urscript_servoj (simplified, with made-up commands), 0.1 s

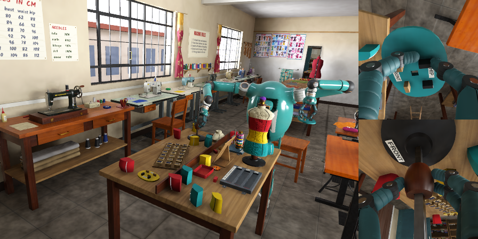R joints 59 88 -61 104 66 -57 -34, 522 -442 896, 45 -12 -89, 25 97 -1, 37, tips 0 -27 145, 12 26 146, -12 28 147. L joints 97 113 -66 141 111 -86 -26, 288 329 1071, 13 2 -99, -20 98 -1, 32, tips 0 26 145, 12 -7 140, -12 -39 147. Torso joints 473. Base. Camera 2274 438 1492, -82 -50 -27, -53 85 5
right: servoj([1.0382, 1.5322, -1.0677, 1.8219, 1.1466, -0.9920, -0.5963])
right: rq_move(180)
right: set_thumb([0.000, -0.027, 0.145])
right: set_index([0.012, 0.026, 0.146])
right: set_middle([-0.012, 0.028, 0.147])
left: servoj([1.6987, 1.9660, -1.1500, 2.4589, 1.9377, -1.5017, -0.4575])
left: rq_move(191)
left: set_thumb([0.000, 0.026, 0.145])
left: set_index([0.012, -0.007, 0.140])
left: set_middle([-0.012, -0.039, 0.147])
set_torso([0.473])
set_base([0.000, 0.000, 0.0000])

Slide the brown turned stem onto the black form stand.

right: servoj([0.9899, 1.4845, -1.0868, 1.7887, 1.0783, -0.9443, -0.5667])
right: rq_move(210)
right: set_thumb([0.000, -0.011, 0.140])
right: set_index([0.012, 0.015, 0.143])
right: set_middle([-0.012, 0.013, 0.143])
left: rq_move(223)
left: set_thumb([0.000, 0.000, 0.135])
left: set_index([0.012, -0.006, 0.140])
left: set_middle([-0.012, 0.003, 0.132])
